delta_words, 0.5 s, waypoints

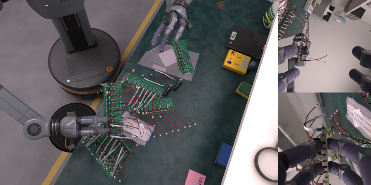R -125 852 215, 97 20 11, -23 91 35, 0, tips 22 -7 175, 22 9 175, -22 10 174, -22 -6 174. L 110 730 537, -38 3 -92, 39 -90 -19, 90, tips 22 55 176, 22 -55 176, -22 -54 176, -22 55 176. Camera 1006, 1 92 39, 100 -1 0

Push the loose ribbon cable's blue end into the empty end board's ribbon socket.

R right 79 down 7 near 41 tipnear 7 cw 31 tipleft 9t500538473i500446456m500447456r500550457 L right 0 open 1t500500500i500500500m500499500r500500500
